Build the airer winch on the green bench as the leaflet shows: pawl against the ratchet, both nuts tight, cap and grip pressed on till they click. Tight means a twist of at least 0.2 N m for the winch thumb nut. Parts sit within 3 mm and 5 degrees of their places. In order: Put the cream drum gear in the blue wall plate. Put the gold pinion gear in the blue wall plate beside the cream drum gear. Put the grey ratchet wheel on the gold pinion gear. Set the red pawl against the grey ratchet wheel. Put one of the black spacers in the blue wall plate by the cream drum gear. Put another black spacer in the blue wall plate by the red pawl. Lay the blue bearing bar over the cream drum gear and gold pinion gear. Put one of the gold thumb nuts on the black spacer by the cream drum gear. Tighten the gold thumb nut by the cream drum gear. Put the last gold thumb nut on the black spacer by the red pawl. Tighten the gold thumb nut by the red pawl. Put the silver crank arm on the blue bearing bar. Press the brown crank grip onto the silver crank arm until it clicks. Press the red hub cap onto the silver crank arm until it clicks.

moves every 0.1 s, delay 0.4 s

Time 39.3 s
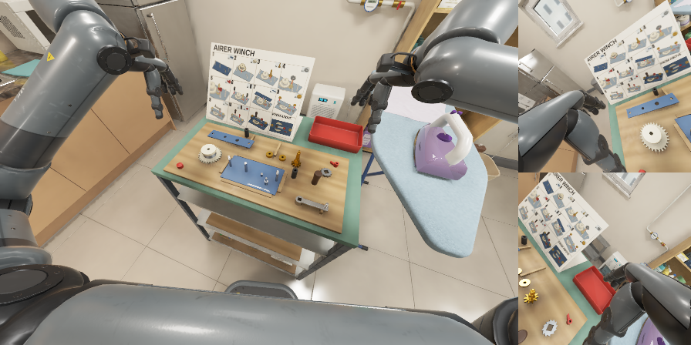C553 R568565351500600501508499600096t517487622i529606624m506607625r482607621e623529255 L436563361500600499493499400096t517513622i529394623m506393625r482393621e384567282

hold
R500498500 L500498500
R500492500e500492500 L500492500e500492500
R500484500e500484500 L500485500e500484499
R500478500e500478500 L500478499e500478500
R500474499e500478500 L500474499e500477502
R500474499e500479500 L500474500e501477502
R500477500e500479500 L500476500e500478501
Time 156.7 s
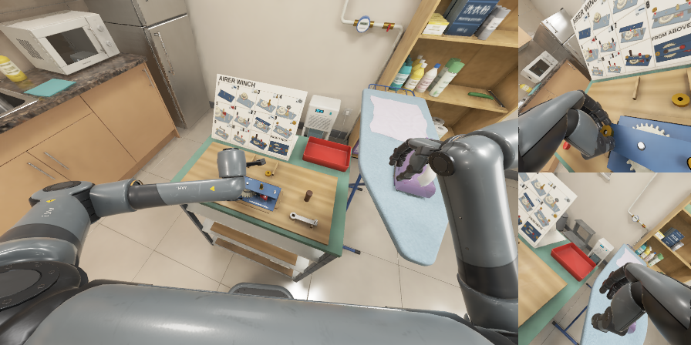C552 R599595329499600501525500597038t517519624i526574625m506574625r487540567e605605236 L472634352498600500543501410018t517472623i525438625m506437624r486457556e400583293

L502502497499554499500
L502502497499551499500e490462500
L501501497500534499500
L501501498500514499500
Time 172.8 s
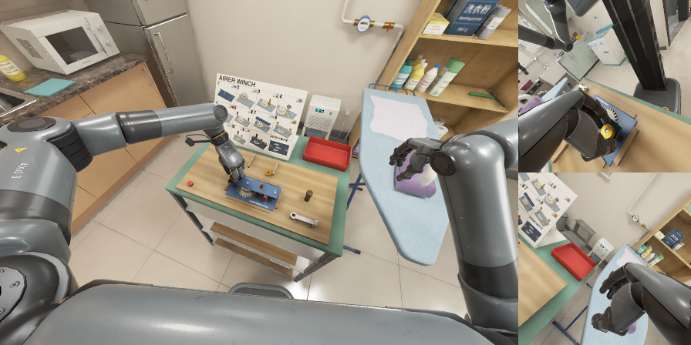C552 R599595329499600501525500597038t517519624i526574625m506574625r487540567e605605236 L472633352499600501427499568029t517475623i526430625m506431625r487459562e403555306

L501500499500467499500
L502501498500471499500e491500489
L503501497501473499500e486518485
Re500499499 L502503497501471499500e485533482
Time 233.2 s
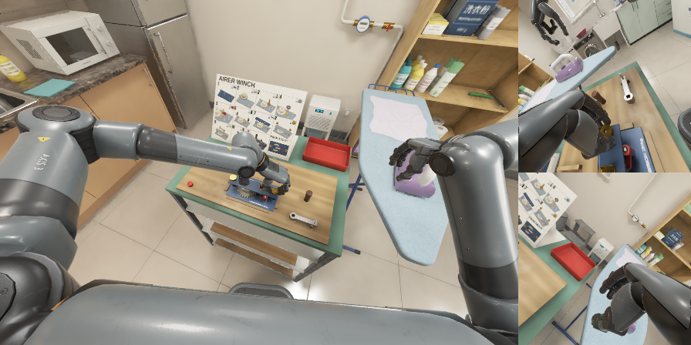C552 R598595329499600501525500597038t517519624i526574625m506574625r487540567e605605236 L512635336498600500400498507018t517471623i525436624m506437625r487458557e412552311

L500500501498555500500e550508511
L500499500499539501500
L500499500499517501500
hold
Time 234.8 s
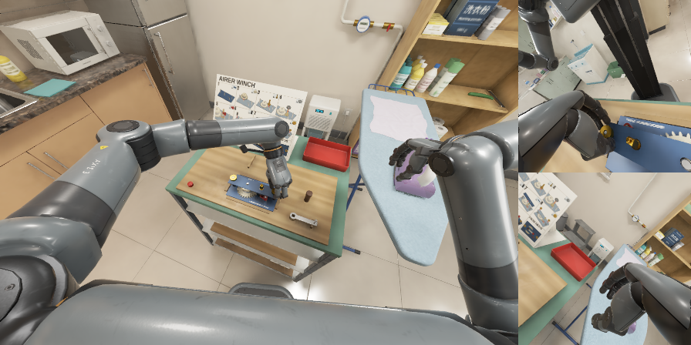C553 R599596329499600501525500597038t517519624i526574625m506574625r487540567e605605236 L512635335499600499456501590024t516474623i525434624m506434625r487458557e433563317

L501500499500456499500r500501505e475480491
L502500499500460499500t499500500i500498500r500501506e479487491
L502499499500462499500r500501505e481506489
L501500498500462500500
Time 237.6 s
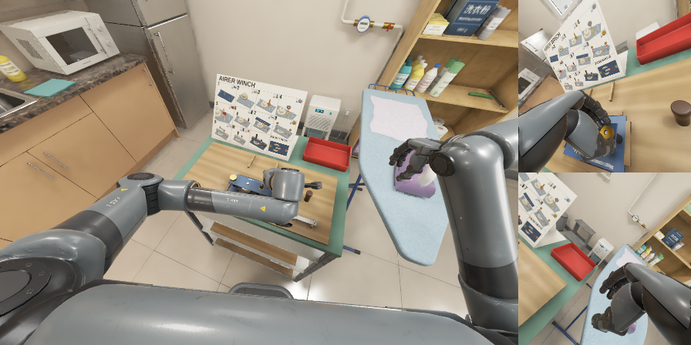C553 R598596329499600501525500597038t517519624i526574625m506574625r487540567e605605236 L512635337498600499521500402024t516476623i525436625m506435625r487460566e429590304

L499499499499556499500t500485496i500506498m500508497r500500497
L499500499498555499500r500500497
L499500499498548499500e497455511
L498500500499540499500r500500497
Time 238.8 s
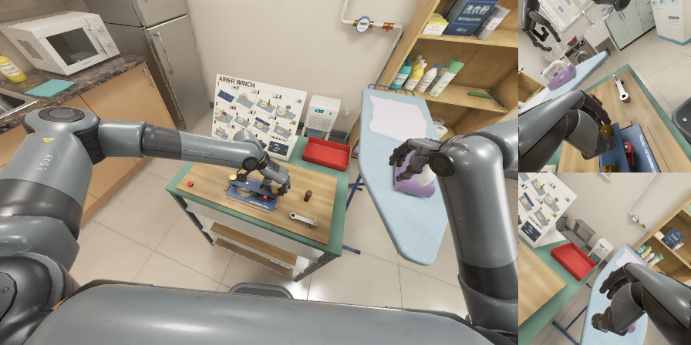C552 R598596329499600501525500597038t517519624i526574625m506574625r487540567e604605236 L512635336498600500402498519018t518471623i525436624m506436624r487459558e413553312

L499499501499540501500
L499499500499518501500
hold
Lt499491498i500505499m500508497r500499499
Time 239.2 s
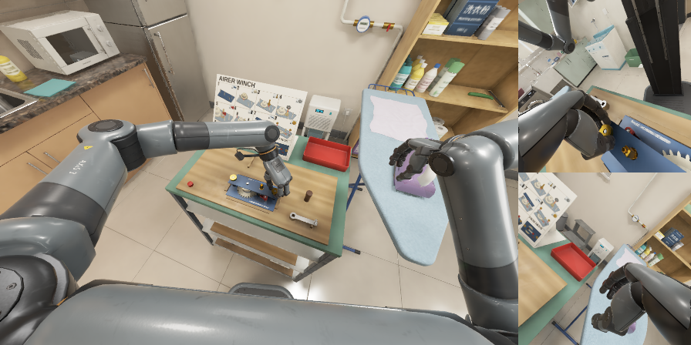C553 R598596329499600501525500597038t517519624i526574625m506574625r487540567e605605236 L512635336499600500440500580018t517471623i525436624m506436625r487458557e426562315

Lt499493499i500504500m500507498
L499500500500500500500t500497499i500502500m500503499
L499500499500500499500t501500500i500500499m500499500r500501501e499496501
L499500499500499499500t501500500i500499500e496495500
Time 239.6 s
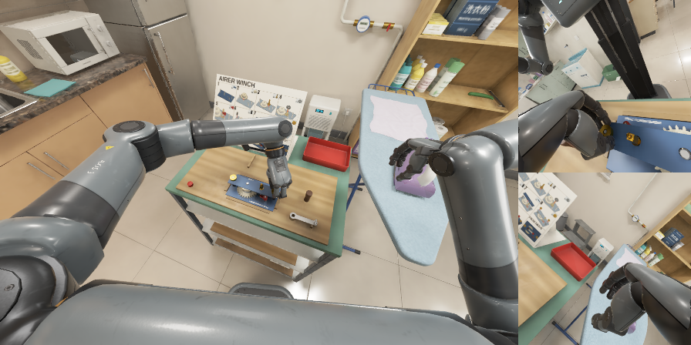C552 R598596329499600501525500597038t517519624i526574625m506574625r487540567e605605236 L512635336499600499463501593018t517471623i525436624m506436625r487458557e435564317

L499500499500497500500t501501500i500498500m500498500e495499499
L500499499500489500500t500501500i500497500m500498500e489500498
L500497499500480500500t500502500m500498500
L500496499500467500500
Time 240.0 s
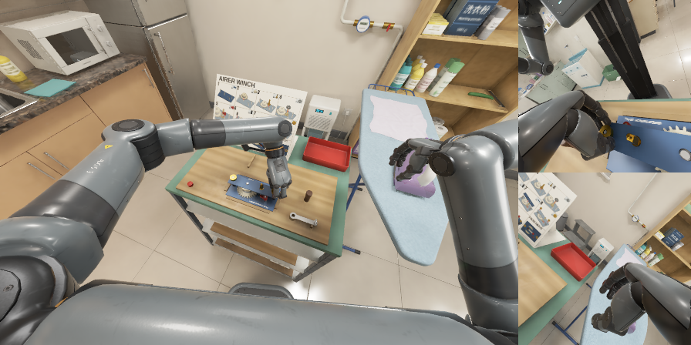C552 R598596329499600501525500597038t517519624i526574625m506574625r487540567e605605236 L512635336499600499462501593021t517473623i525436624m506435625r486458557e435563317

L500497500501454500500e458489490
L500498500501450500500i500499500m500498500r500501503
L500498499500453499500r500501505
L501499499500456499500i500498501r500501505
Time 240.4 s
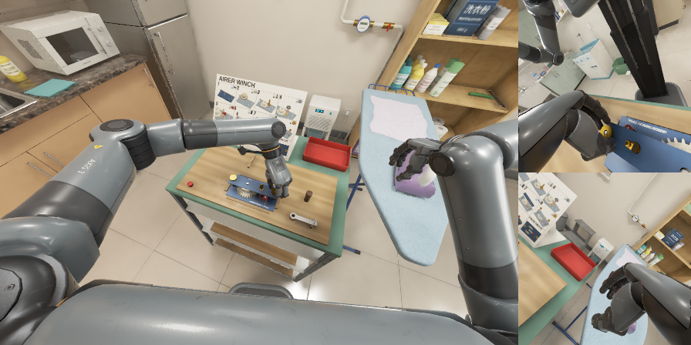C553 R598596329499600501525500597038t517519624i526574625m506574625r487540567e605605236 L512634336499600499443500582025t517475623i525433624m506433625r487458557e430562316

L501500499500461499500r500501505
L501499498500464499500r500500504e483504490
L501499498500464499500r500500503
L502500499501460500500t500501500r500500502
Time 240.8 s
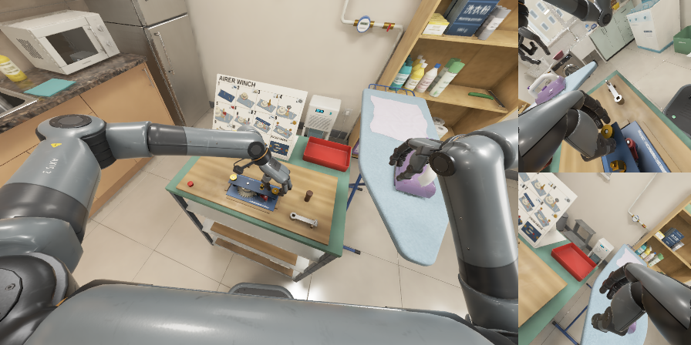C552 R599595329499600501525500597038t517519624i526574625m506574625r487540567e605605236 L512633336498600499403499525027t517475623i525432624m506431625r487459561e415557312

L502500500501456500500
L502499501501451500500e504542490
L501500502501446500500
L501501502502444500500e528538500
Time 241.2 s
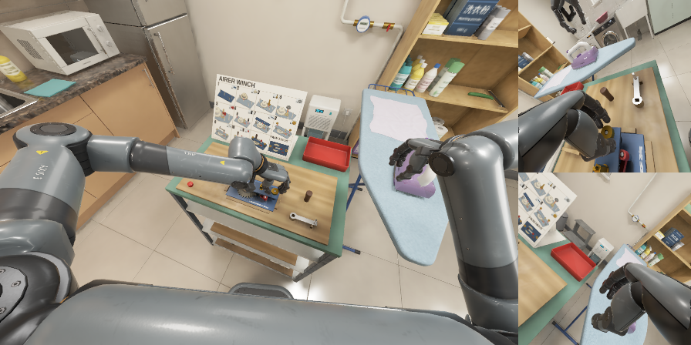C552 R599596329499600501525500597038t517519624i526574625m506574625r487540567e605605236 L512634336499600498405498469028t517475623i526431625m506431625r487460566e407558308

L501502501501444501500
L501503502501444501500
L500503502501445502500e551531499
L500502500501460502500
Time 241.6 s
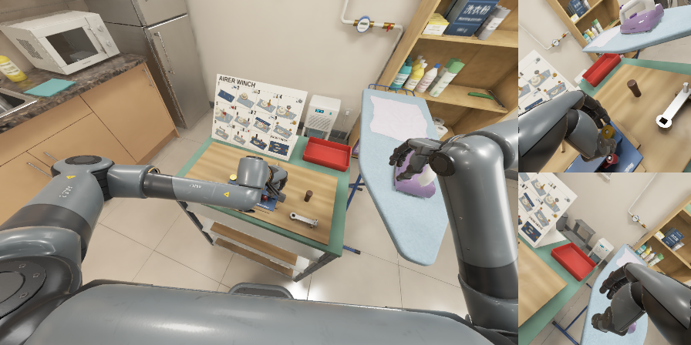C552 R599595329499600501525500597038t517519624i526574625m506574625r487540567e605605236 L512634336500600498451498413029t517476623i526431625m506431625r487460566e409575304

hold
L499500500500496501500
hold
Lt500499500i500503499m500502499
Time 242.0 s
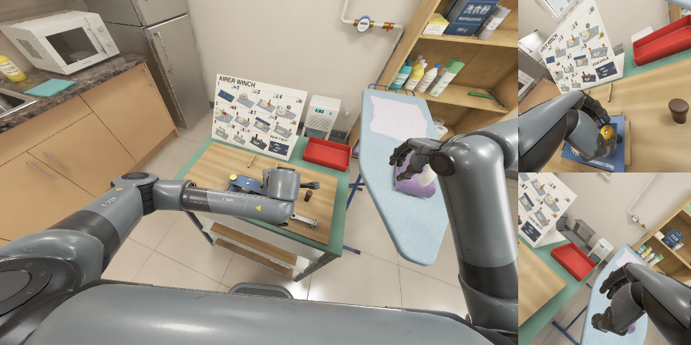C553 R599595329500600501525500597038t517519624i526574625m506574625r487540567e605605236 L512635336500600499527499404029t517476623i526431625m506431625r487460566e427590304

L501500500500501501500t500495500i499506499m500506499
L501500501501501502500m500505500
L501500501501501501500t500496500i500504500m500504500
L500500500500502500500t500499500i500499500m500499500
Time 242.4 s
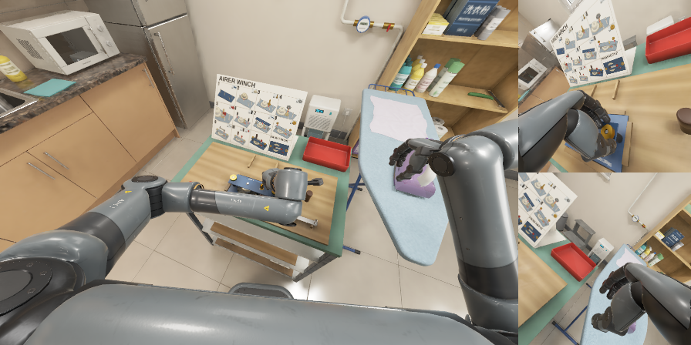C552 R599595329500600501525500597038t517519624i526574625m506574625r487540567e605605236 L512635336500600499535499406029t517476623i526431625m506431625r487460566e431592303

L499500500500503500500t501493499i500501500m500502499r500500499
L500500500500504500500t502487497i500504499m500505498r500500497
L500500500500509500500t501485495i499506498m500507497
L500500500500516500500t501486496r500500497
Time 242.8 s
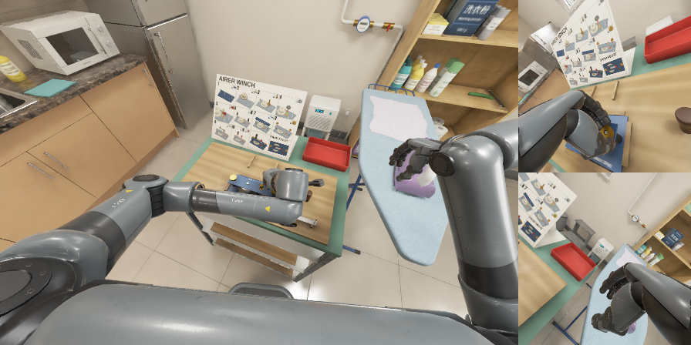C552 R598596329499600501525500597038t517519624i526574625m506574625r487540567e605605236 L512635337498600500534500406021t516474624i525436624m506435625r487460566e432592304

L500500501499530500500t501485496i499508498m500508498r500500497e473481504
L500500500499545500500m500507498
L500500499499553499500r500500497
L500500499499556499500e460466498
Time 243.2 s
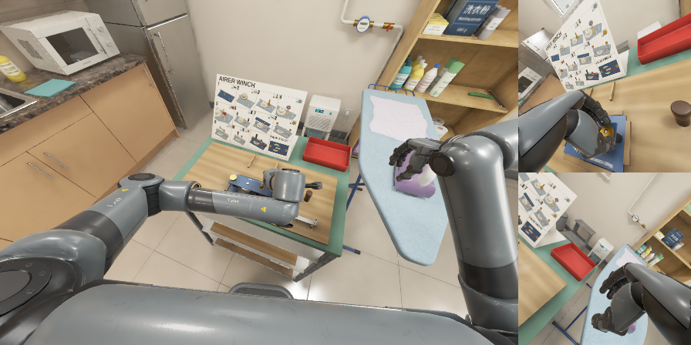C552 R598596329499600501525500597038t517519624i526574625m506574625r487540567e605605236 L512635336498600499526500403019t517471623i525436624m506436624r487460564e429591304

L499500499499556499500r500499497
L499501498498556500500
L499501499498550500500
L499501499498542499500r500499499
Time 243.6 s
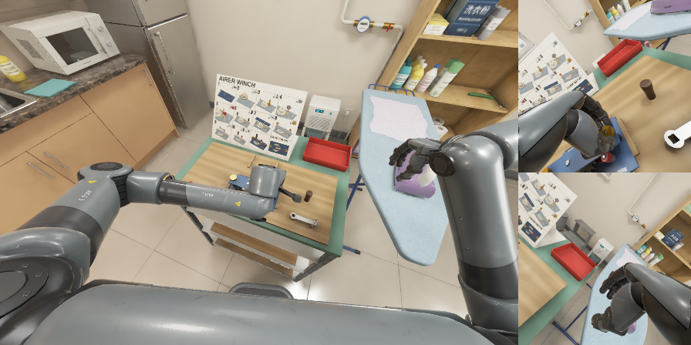C552 R599595329499600501525500597038t517519624i526574625m506574625r487540567e605605236 L512635336497600499468498405018t517472623i525437624m506437624r487460561e415581304

L498501500498537499500
L498501501499535500500
L499501501499534500500
L499501501499534500500e513513505
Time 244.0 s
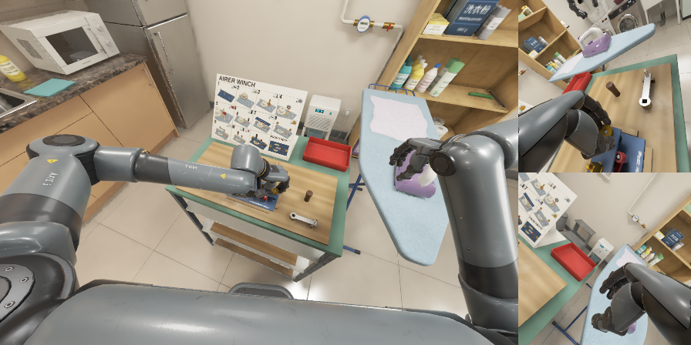C553 R599595329499600501525500597038t517519624i526574625m506574625r487540567e605605236 L512635336497600500410497457018t517471623i525437624m506436624r487459558e407564306

L499501501499538500500e516533503
L499501501499547501500
L499501501498554501500
L499501501498555501500
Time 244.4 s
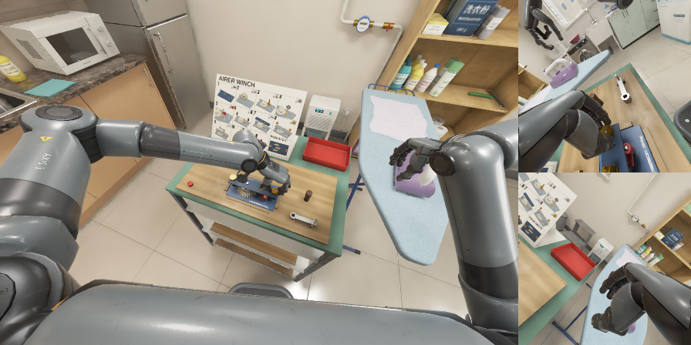C552 R598595329499600501525499597038t517519624i526574625m506574625r487540567e605605236 L512635336498600500401498516018t517471623i525436624m506436624r487458557e413552312

L499500500498545501500
L499500500499524501500
hold
hold
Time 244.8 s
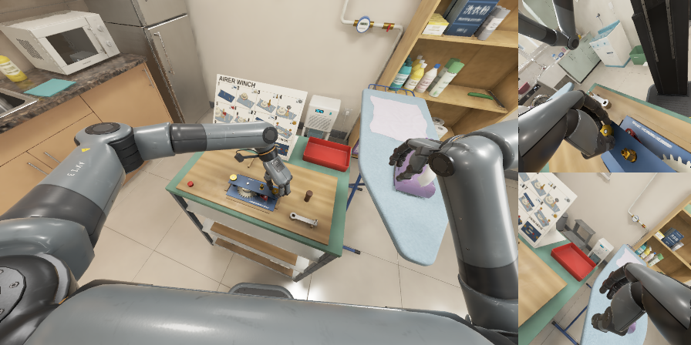C552 R599596329500600501525499597038t517519624i526574625m506574625r487540567e605605236 L512635336498600500436499576018t517471623i525436624m506436624r487458557e424563315

hold
L499500499500500500500t500492498i500504499m500504499
L499500499500500499500t500499500i500501500m500501500
L498501499500498499500t500501500i500499500m500499500
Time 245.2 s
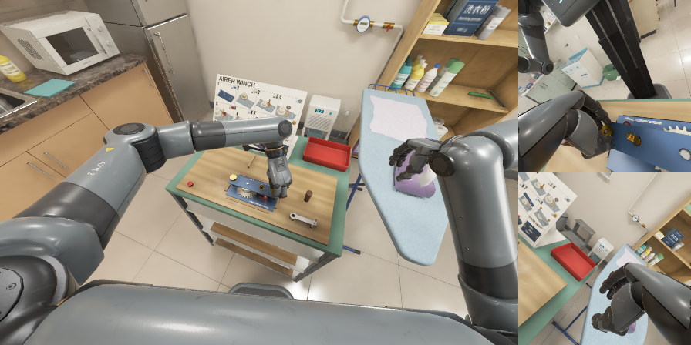C552 R599596329499600501525500597038t517519624i526574625m506574625r487540567e605605236 L512635336498600499462500593018t517471623i525436624m506436624r487458557e435565317

L499500499500495499500t500501500i500498500m500498500
L499499499500487500500t501501500i500497500m500498500
L500498500500477500500t501502500i500497500m500497500e479496497
L500497499500463500500t501503500i500497500m500497500
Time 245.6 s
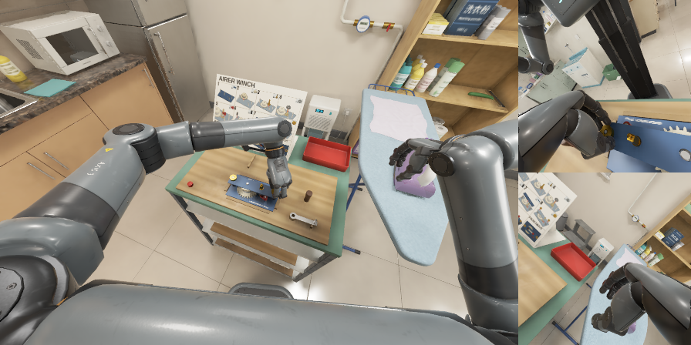C553 R598596329499600501525500597038t517519624i526574625m506574625r487540567e605605236 L512635336499600499462500592020t516473624i525436625m506436625r487458557e435565317

L500496499500452500500t500502500
L500497499500451500500i500498500r500501504e461487488
L500499500501453499500r500501505
L501500500501456499500r500501505
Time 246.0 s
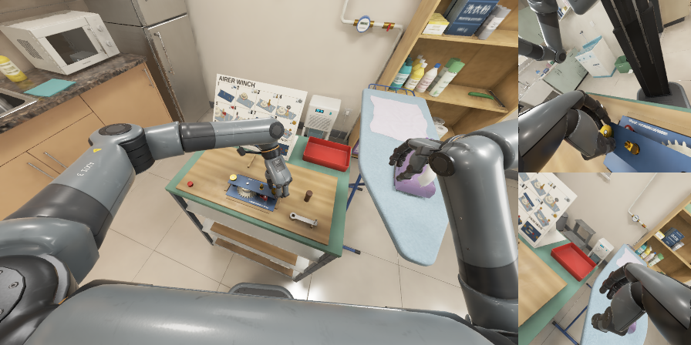C553 R598595329499600501525500597038t517519624i526574625m506574625r487540567e605605236 L512634336499600499439500579025t517475624i525433625m506433625r487458557e429564315

L502499498500459499500r500501505e479498489
L502499498500461499500r500501504
L501500498500459499500r500500503
L501499499501456500500
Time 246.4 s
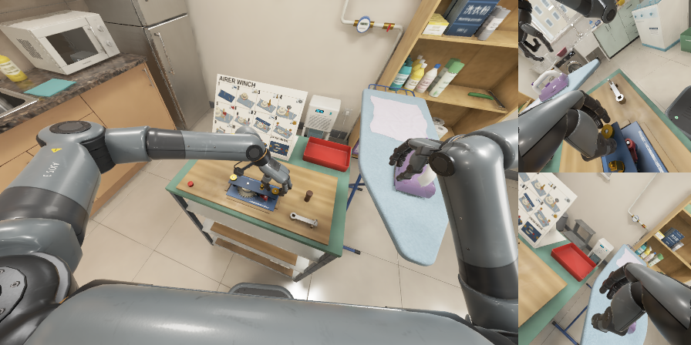C552 R599595329499600501525500597038t517519624i526574625m506574625r487540567e605605236 L512634336498600499404498528029t517476624i526431625m506431625r487459560e414560311

L502499501501453500500r500500501
L502499502501449500500
L501500502501445500500
L501501502501444500500e536537500
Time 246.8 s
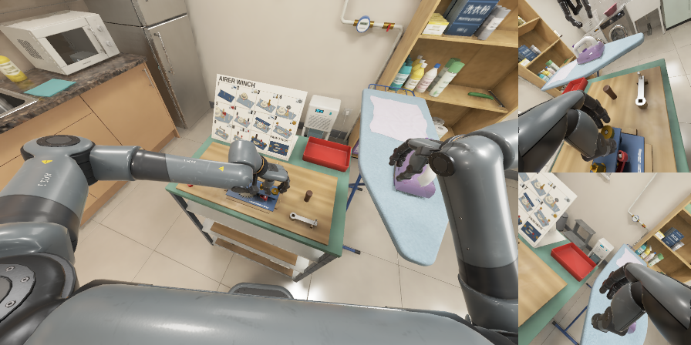C553 R599596329499600501525500597038t517519624i526574625m506574625r487540567e605605236 L512634335499600498408498460029t517476624i526430625m506431625r487460566e406564306

L500503501501444501500
L500503501501444502500
L500503501501453502500e547525497
L500501500501474502500
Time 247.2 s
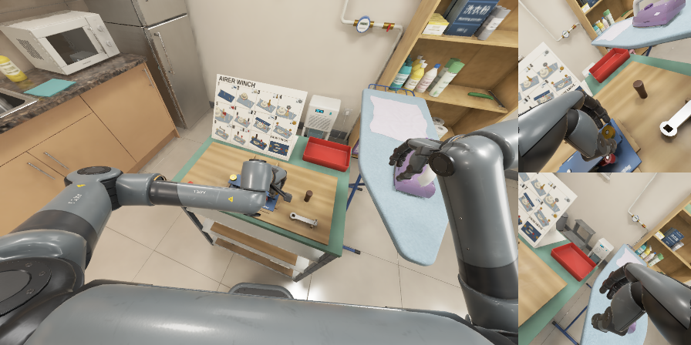C552 R599596329499600501525500597038t517519624i526574625m506574625r487540567e605605236 L512634336500600498462498408029t517476624i526430625m506431625r487460567e411581302

hold
L499500499
L500500500500500500500
Lt500495500i500504500m500505500
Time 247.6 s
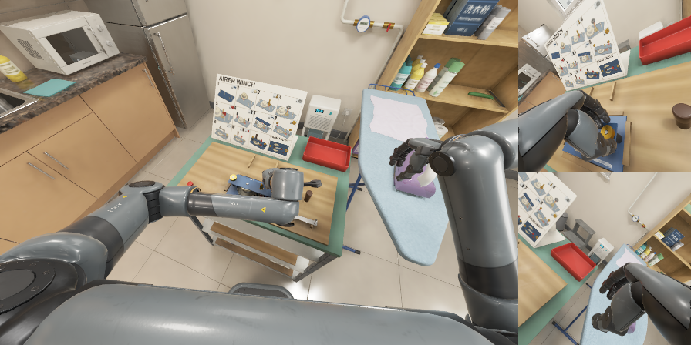C553 R598595329499600501525500597038t517519624i526574625m506574625r487540567e605605236 L512635336500600499532499405029t517476624i526430625m506431625r487460567e429595301

L501501500500500501500t500494500i500505500
L501501500500501502500i500505500m500505500
L500500501500502501500t500501500i500505500m500501500
L500500501500503500500t500495499i500502500m500503499
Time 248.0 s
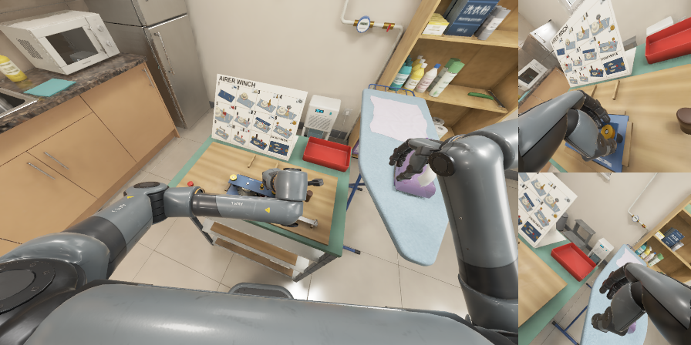C552 R599595329500600501525500597038t517519624i526574625m506574625r487540567e605605236 L512635336500600499535499406029t517476624i526431625m506431625r487460567e432595301

L500500500500503500500t501488497i500503499m500505498r500500497
L500500499500506500500t501486496i500503498
L500500500500513500500t501488497r500500497
L500500500500522500500t501488497i500505499m500506498r500500497
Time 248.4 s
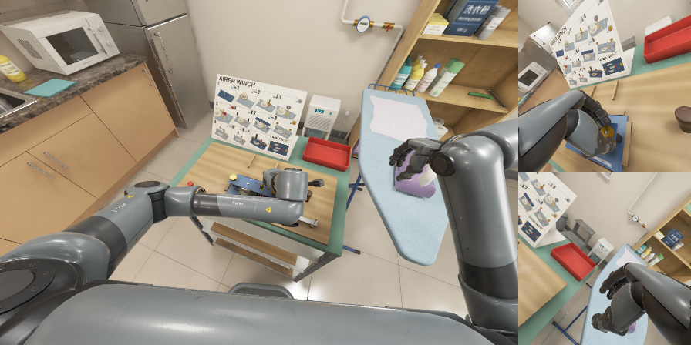C552 R599595329499600501525500597038t517519624i526574625m506574625r487540567e605605236 L512635336498600499533500406022t517474624i525436625m506435625r487460567e432595301

L500500500499534499500i500506499m500507498r500500497e468480504
L500500500499542499500t501486496m500508497r500500497
L500500500499545499500t501485496i499507498m500509497r500500497
L500500499500546499500t501484495e467471499
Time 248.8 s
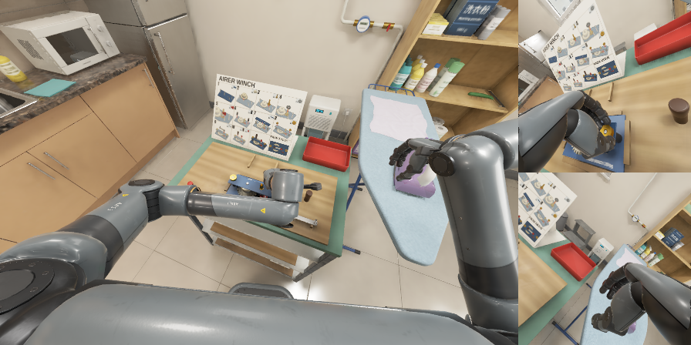C552 R598595329499600501525500597038t517519624i526574625m506574625r487540567e605605236 L512635336498600499519500402019t517471623i525436624m506435625r487460563e429594302

L500500499500546499500r500499498
L500500499499545499500r500499498
L500501499498546500500
L499501499499545500500
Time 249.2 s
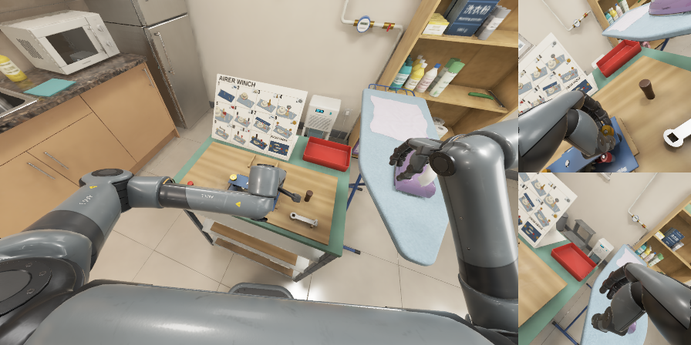C552 R599595329499600501525500597038t517519624i526574625m506574625r487540567e605605236 L513635336498600499459498409019t517472624i525436624m506436625r487460559e415584302

L499501499499541499500r500499499
L499501500499536500500
L500500500499523500500
L500500500
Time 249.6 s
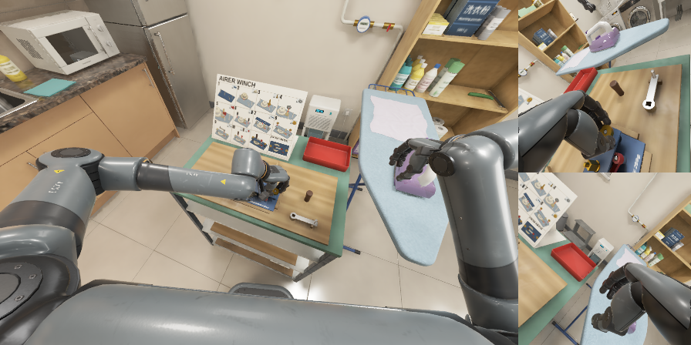C552 R599595329500600501525500597038t517519624i526574625m506574625r487540567e605605236 L513635336497600499410497456018t517471623i525437624m506436625r487459557e407570304

hold
Lt500486497i500505499m500507498r500499500
Lt499487497
L500500499500501500500t500482495i499507498m500509496
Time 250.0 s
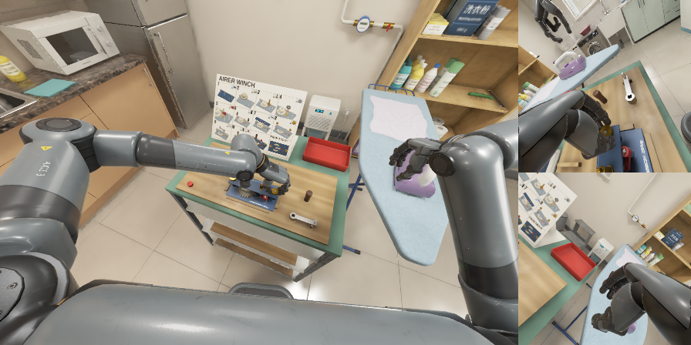C552 R598595329499600501525500597038t517519624i526574625m506574625r487540567e605605236 L512635336498600499400498497019t518472623i525437624m506436625r487458557e410557310

L500500498501502499500t500480494i499508498m500510496
L500501499501514500500t501478493i499509497m500511495
L500501500500528501500t501481494i500507498m500509496
L501501500500536501500t501480494m500511496
L501500500499536500500t501478493i499508497m500512495
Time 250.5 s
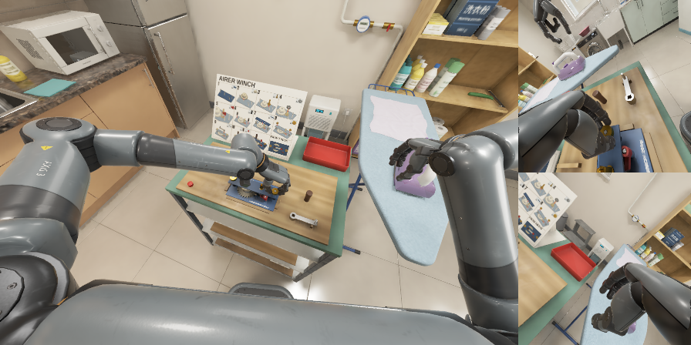C552 R599595329499600501525500597038t517519624i526574625m506574625r487540567e605605236 L512635336498600499400498497019t517472624i525437624m506436625r486457557e410557310

L501500499499524500500t501478493
L501500499499510500500m500511496
hold
hold
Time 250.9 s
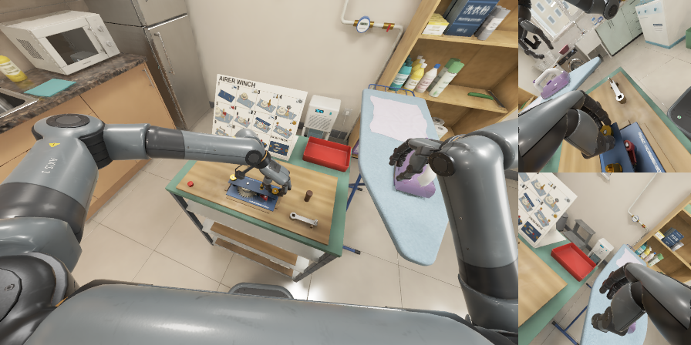C552 R599595329500600501525499597038t517519624i526574625m506574625r487540567e605605236 L512635336498600501405498531018t517471624i525437624m506436624r486457557e415557312

L501500499500515500500
L501501499500531500500
L502501499499538501500
L502500499499535501500e534502508
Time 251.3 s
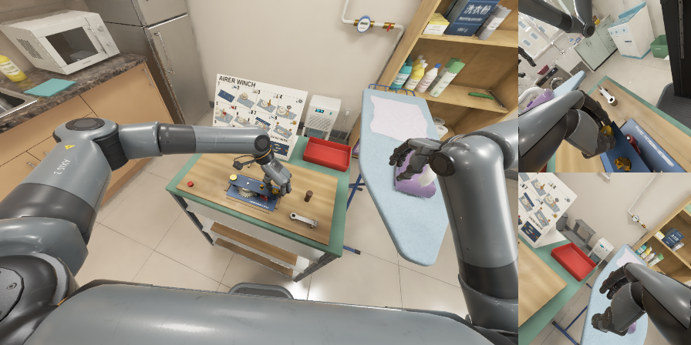C553 R599595329499600501525500597038t517519624i526574625m506574625r487540567e605605236 L512635335499600500414499551018t518471624i525438624m506437624r486457557e419560313

L501500499500522500500t498478493i500507498
L501500498500509500500
Lt496478493m500508496
hold
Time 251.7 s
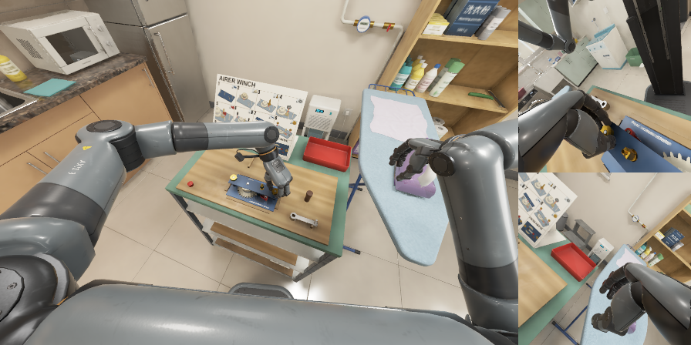C553 R599595329500600501525500597038t517519624i526574625m506574625r487540567e605605236 L512635335499600500437499578017t519471624i525438624m506437624r486457557e428562315

L501501498500503501500t496479493i500507498
L501501498500519501500
L500500498500534501500
L500500498499526501500
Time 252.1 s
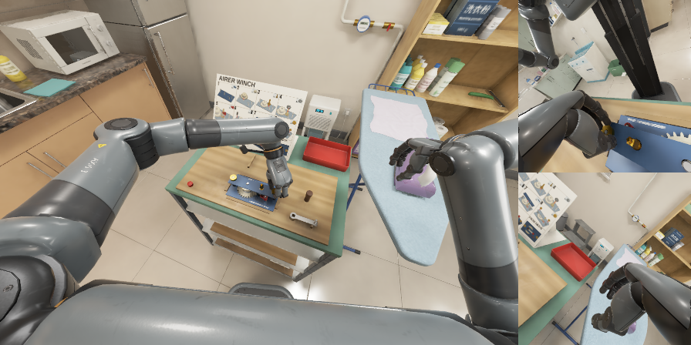C553 R599595329499600501525500597038t517519624i526574625m506574625r487540567e605605236 L512635335499600500454500589018t520472624i525437624m506438624r486457557e433562317

L500500498500511501500
L500500498500503500500m500506498
hold
hold
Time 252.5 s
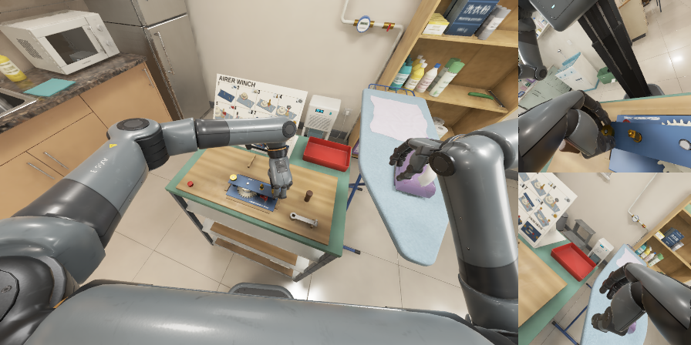C553 R599595329500600501525500597038t517519624i526574625m506574625r487540567e605605236 L513635335499600500478500597018t517472624i525436624m506438624r486457557e440563317

L500500497500520501500
L499500497500536501500e527496500
L499500498500528501500
L498500498
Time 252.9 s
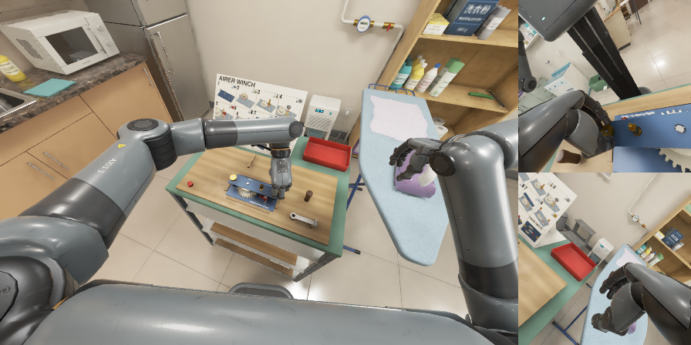C553 R599595329500600501525500597038t517519624i526574625m506574625r487540567e605605236 L513635335499600500486500599018t518472624i525436624m506438624r486457557e442563318

L497500498
L497500498500501500500t500481494i499510497m500503499
hold
L497500498500504501500
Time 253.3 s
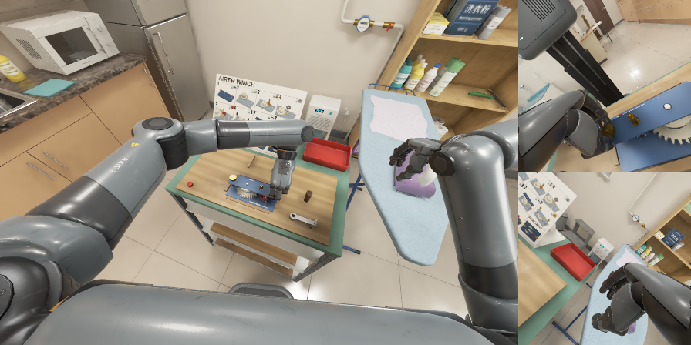C553 R598596329499600500525500597038t517519624i526574625m506574625r487540567e604605236 L512635335499600500520501598017t515471624i525435625m506440624r486457557e449562317

L496500498500523500500t501482495m500503499
L495500499500539500500i499509498
L496500499500530501500t501481494e514496499
hold
